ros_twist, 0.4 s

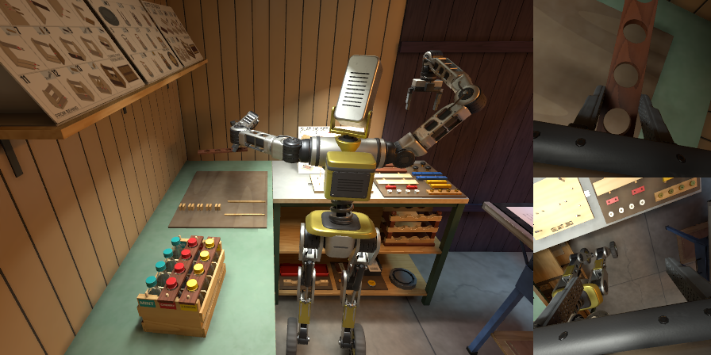R 301 -355 506, 0 0 -100, 0 -100 0, 110. L 460 567 206, -14 50 -85, 96 27 0, 45. Base. Camera -1114 202 826, 89 10 -45, 11 -99 0

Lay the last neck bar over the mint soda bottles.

right_twist: {linear: {x: 0.000, y: 0.000, z: 0.000}, angular: {x: 0.00, y: 0.00, z: 0.00}}
right_gripper: {position: 0.110}
left_twist: {linear: {x: -0.015, y: -0.038, z: 0.009}, angular: {x: 0.00, y: 0.01, z: 0.12}}
left_gripper: {position: 0.035}
cmd_vel: {linear: {x: 0.000, y: 0.000}, angular: {z: 0.000}}
